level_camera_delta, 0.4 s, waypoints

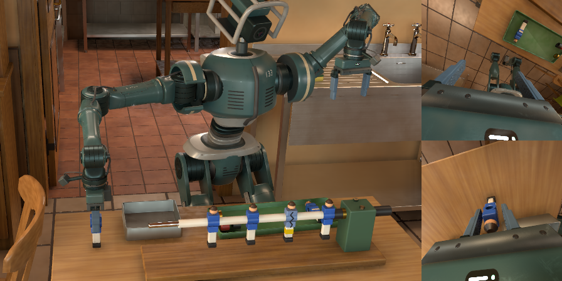R -285 909 1509, 0 100 -1, -19 1 98, 42. L 476 612 1885, 0 100 0, -91 0 -41, 110. Base. Camera 984, 2 39 92, 100 -5 0

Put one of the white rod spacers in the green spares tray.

R501482499500500500506 B500500500
